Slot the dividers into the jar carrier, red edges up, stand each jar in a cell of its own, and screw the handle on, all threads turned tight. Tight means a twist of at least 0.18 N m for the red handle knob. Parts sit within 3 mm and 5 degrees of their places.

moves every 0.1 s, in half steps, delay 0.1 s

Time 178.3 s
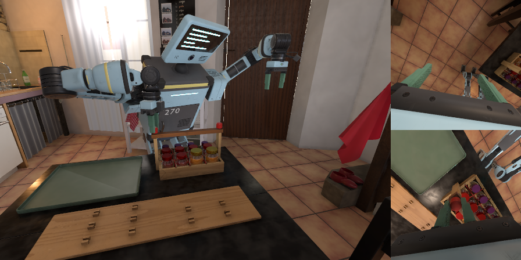C520 R457561420499600500520501598025e383512405 L603526481500600500417500445110e594484557

hold
R503504501
R503508501
R503514501
R502500499
R503498501
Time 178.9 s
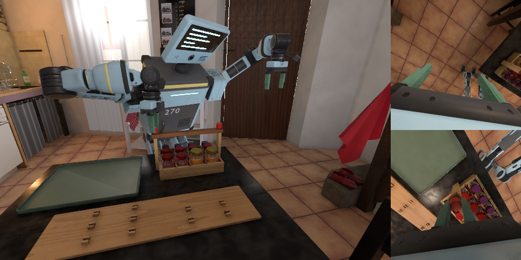C520 R457562420500600499520501598025e382513406 L603526481500600500417500445110e594484557

hold
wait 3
R503500501
R503502501502508499500
R503502501500546500500
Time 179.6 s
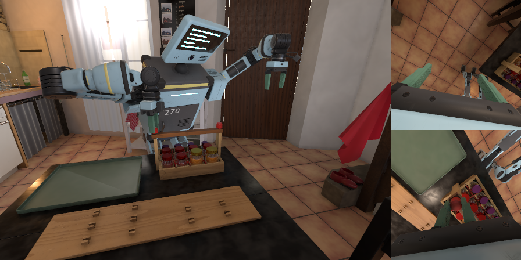C520 R457562420499600500520501598025e382513405 L603526481500600500417500445110e594484557

R503504501500588500500e501494502
R503502501500608500500
R503502501499612498500
R503502501497614499500e499490503
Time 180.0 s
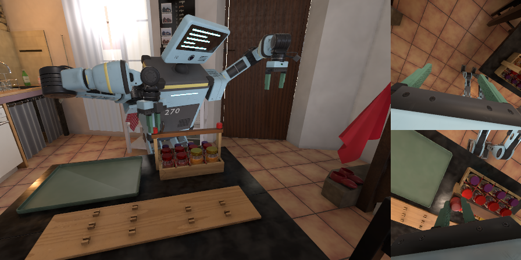C520 R457562420499600500568500574025e382512406 L603527481500600500417500445110e594484557

R503502501498614501500
R503502501500612500500e499490503
R502502499500614500500
R502502499500612500500e501488504
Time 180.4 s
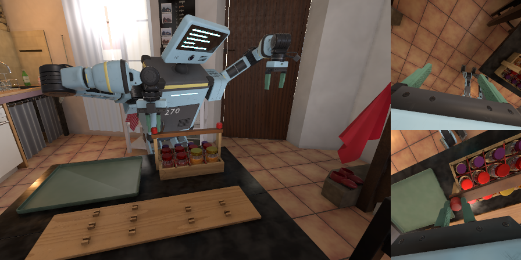C520 R457562421500600500600500498025e382510406 L603526481500600500417500445110e594484557

R502502499498612501500
R502502499498612501500e503502498
R502502499500614500500
R502502499500612500500
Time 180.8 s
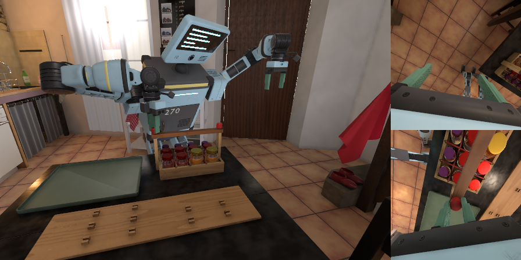C520 R457562420500600500566500425025e382509407 L603526481500600500417500445110e594484557

R502502499500612500500
R502502499498612501500
R503502501498614501500
R503502501498612501500
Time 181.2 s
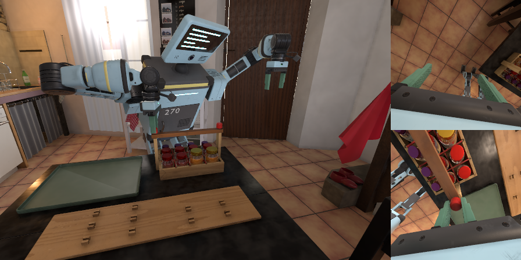C520 R457562420500600500488500401025e382509407 L603527481500600500417500445110e594484557

R503502501498612501500
R503502501498612501500
R501502502498612501500
R501502502498612501500
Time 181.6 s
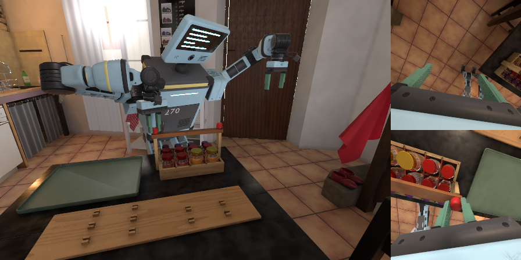C520 R457562420500600500418500442025e382509407 L603526481500600500417500445110e594484557

R503502501498612501500
R503502501498612501500
R503500501500612500500
R503500501500612500500
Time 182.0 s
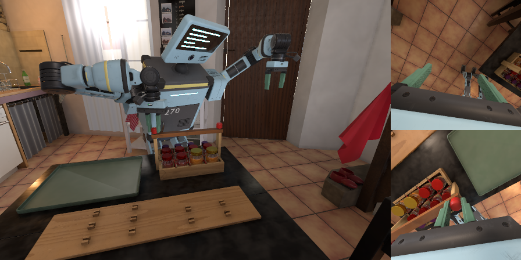C520 R457562420500600500403500522025e382508407 L603526481500600500417500445110e594484557

R503500501500604500500e502490503
R503500501500566500500
R503500501500524500500
hold
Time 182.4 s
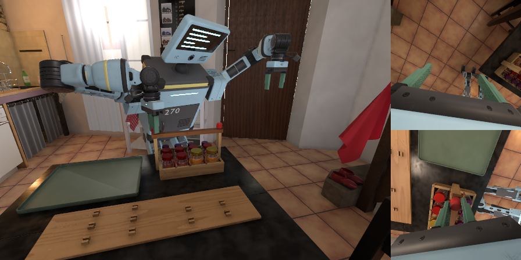C520 R457562420500600500439500579025e382507407 L603526481500600500417500445110e594484557

hold
hold
L502500503500498500500
L505498507498496501500
L508498512498494501500
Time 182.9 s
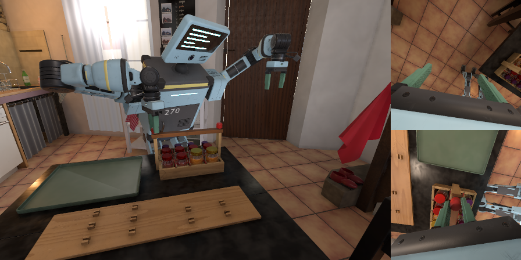C520 R457562420500600500440500580025e382507407 L603526481500600500417500444110e594484558

L510498518497492502500
L510496522497488502500
L513496525497486502500e498506528
L515496529495484503500e497508534
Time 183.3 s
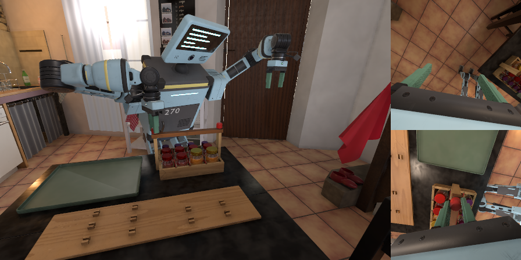C520 R457562420500600500440500580025e382507407 L605525485498600498422497438110e595486562

L516496533493482505500e499514537
L515498536493480507500e501520540
L513500537493478507500e501524540
L513502540492478510500e501530543
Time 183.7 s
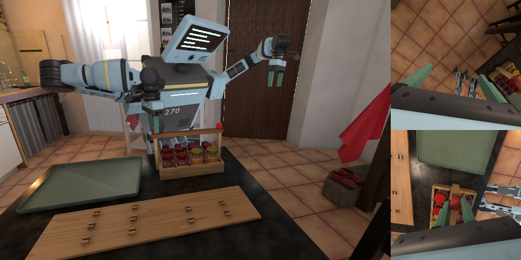C520 R457562420500600500440500580025e382507407 L608525493495600492432491428110e594489570

L512504538492478510500e501534543
L509508538491476511500e502540542
L505512535490476514500e502546542
L503516532490478517500e503550537
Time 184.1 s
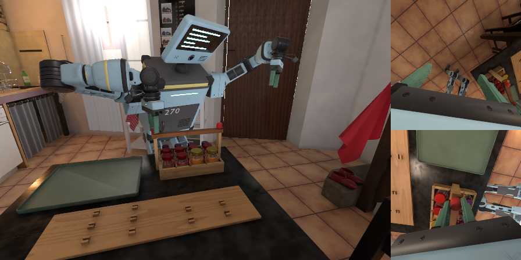C520 R457562420500600500440500580025e382507407 L610526502489598484447480417110e594497579

L499518527491480518500e504552531
L495520521492480520500e507558524
L490522514492482520500e510566518
L485524506490484521500e509568513
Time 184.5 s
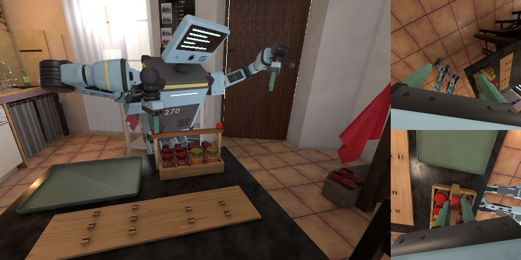C520 R457562420500600500440500580025e382507407 L609530507479594474465468412110e595509587

L481524496492488523500e511566502
L476522490493492522500e515566490
Re500500500 L470522482493494522500e515570483
L466518472493496522500e517566471
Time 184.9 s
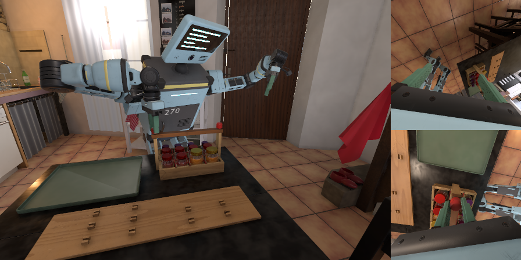C520 R457562420500600500440500580025e382507407 L605535506466588466479457412110e598524587

L461514464496498522500e517562461
L459510458499502520500e520556448
L456508450501504519500e520554438
L452506441501502519500e519546426
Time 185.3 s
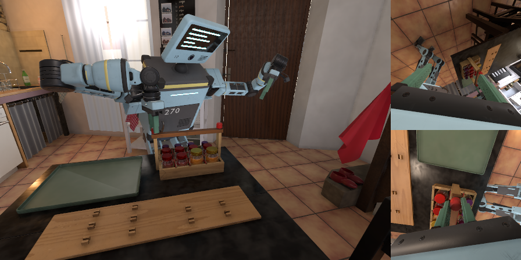C520 R457562420500600500440500580025e382507407 L596538498453580463487452413110e602538579

L449506433505502518500e517536420
L444506427509504516500e515528409
L441504422511504512500e511518397
L436502418516502509500e507506398
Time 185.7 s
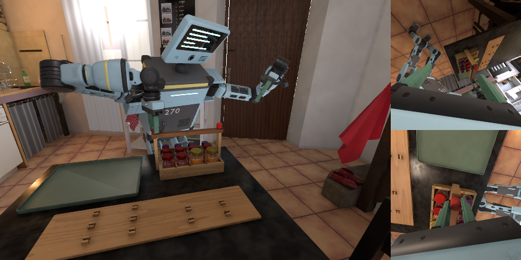C520 R457562420500600500440500580025e382507407 L584539483442575469491456411110e606546561

L431502419518502505500e502494394
L425500420518500502500e497484397
L424500426519500496500e492474401
L423498431518500490500e486466403
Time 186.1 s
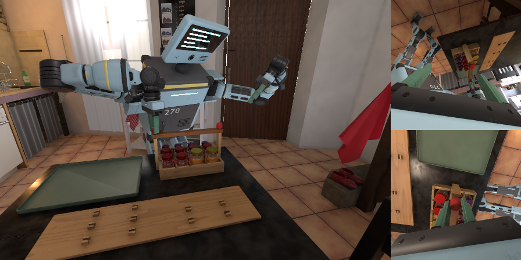C520 R457562420500600500440500580025e382507407 L569540464440577481491469405110e607545537

L422500440517498486500e481460409
L424500446517496483500e477454418
L428502452515496480500e473448422
L431502460514496478500e469448427
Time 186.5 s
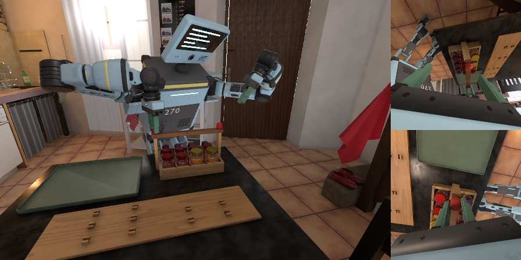C520 R457562420500600500440500580025e382507407 L552540451449586492489484402110e603537517

L437504466511494478500e468446440
L442506469509492474500e466442448
L450508474506492474500e463446450
L456510479506492474500e465450456
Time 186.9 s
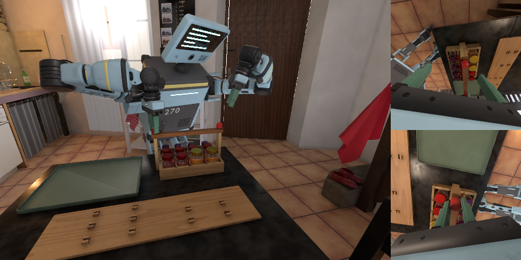C520 R457562420500600500440500580025e382506407 L538541443466594499492496400110e596524502

L465506481503492476500e462450463
L469508483501492477500e463454467
L475508485502492479500e467462474
L480506489501492480500e472466481
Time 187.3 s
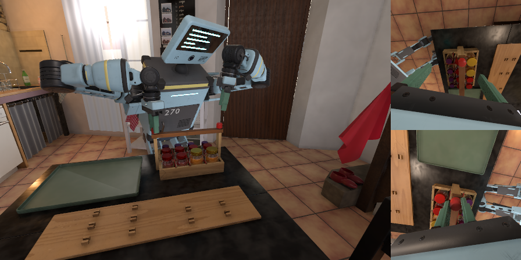C520 R457562420500600500440500580025e382507407 L530543439484599501497500400110e588514494

L486506490500492483500e475470485
L489506491500494486500e475474485
L493504493499496488500e482478491
L495502496499498491500
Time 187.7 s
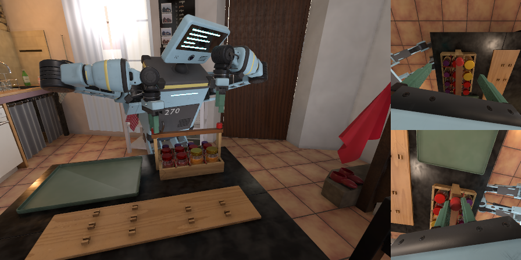C520 R457562420500600500440500580025e382507407 L527544437496600501502501400110e581507490

L496502498498498494500
hold
hold
hold
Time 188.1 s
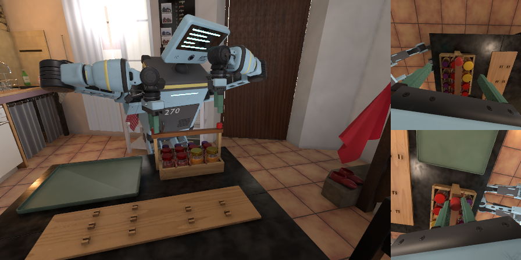C520 R457562420500600500440500580025e382507407 L526544436500600500504500400110e579505488

R500500500
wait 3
R500500500500500500510 L502514496500500500460
R502500499500492500509 L503528493498500501460
R503500501500454500500e504518492 L503536493499500503460
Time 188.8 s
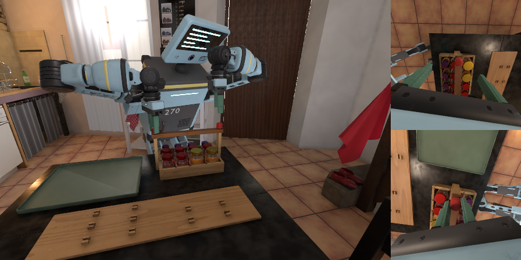C520 R457562420500600500440500580025e382507408 L527545436500600500504500400102e580505488

R501502502500414500500 L504538495501500502460
R500502500502396499500 L504538492500500500470
R500500500502390499500 L503538493
R500500500500390500500e499502498 L502536496
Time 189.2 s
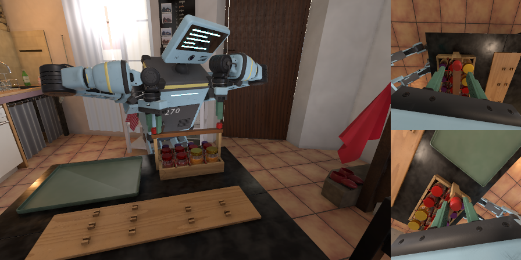C520 R458562420500600500407500538034e382511406 L527554435499600500504500400044e581510488

R500500500500390500500 L501532497
R500500500502388499500 L501530497
R500500500502390499500 L500526500
R500500500502392499500e502504499 L500516500
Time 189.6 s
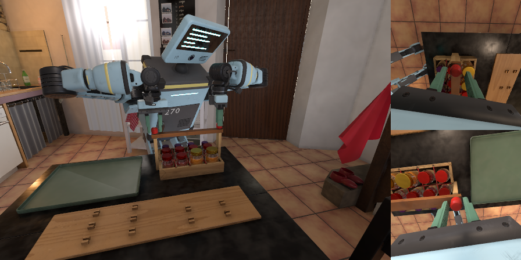C520 R458562420500600500410500456034e382512406 L528561434500600500504500400043e582514487

R500500500500392500500
R500500500500390500500
R500500500502390499500
R501500502502390499500e502504499
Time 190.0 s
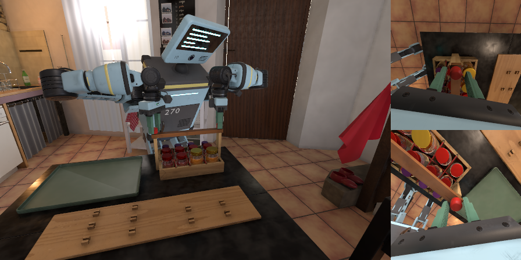C520 R457562420499600500471500404034e383514405 L528563434500600500504500400043e582515487

R500500500502390499500
R500500500502390499500e498498501
R500500500502392499500
R500500500502390499500
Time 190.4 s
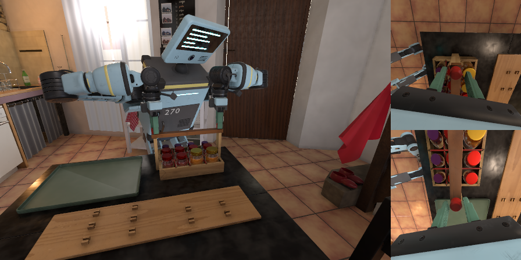C520 R458562420500600500552500414034e383515405 L528563434500600500504500400043e582515487

R500502500500390500500e503506498
R500500500500392500500
R500500500502388499500
R500500500502388499500e502508499
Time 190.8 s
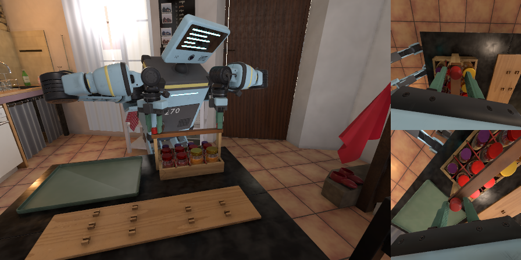C520 R458562420500600500598500480034e383516404 L528563434500600500504500400043e582515487

R500500500502392499500
R500500500502390499500e500502500
R500500500500390500500
R500500500500390500500
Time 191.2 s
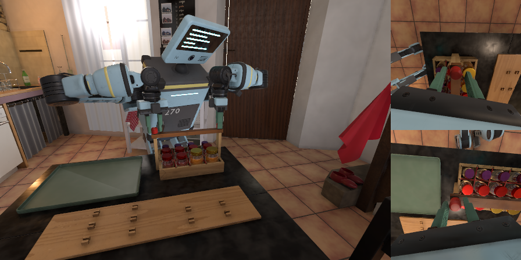C520 R458562420500600500581500559034e383518404 L528563434500600500504500400043e582515487

R500500500502398499500e502506499
R500500500502436499500
R500500500500478500466 L500500500500500500460
L500500500500500500460
